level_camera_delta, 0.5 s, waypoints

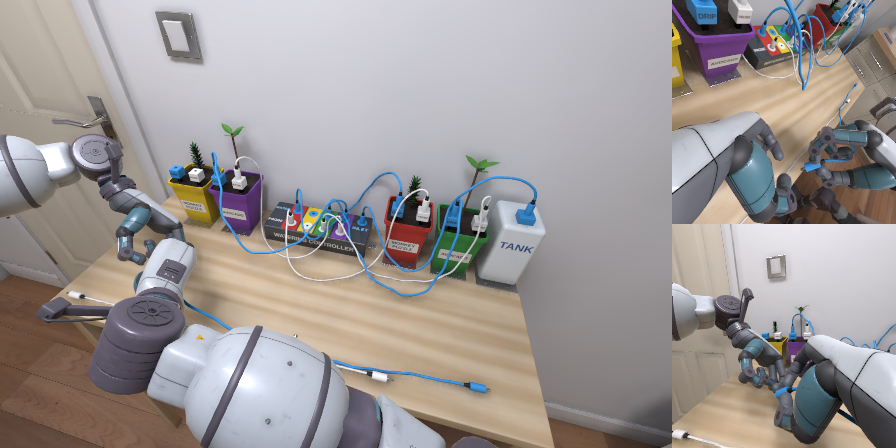R -322 464 391, -52 74 43, 29 -32 90, 1, tips 24 43 133, 27 71 136, 9 57 81. L -359 481 424, 14 43 -89, -66 -63 -41, 13, tips 24 -34 133, 26 -82 135, 9 -54 92. Base. Camera 578, 1 65 76, 100 -2 0

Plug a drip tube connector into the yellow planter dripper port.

R485478549500480480499t502515493i503486492m500500498 L469488509526504500513t500510501i499490501m500499500 B500500500
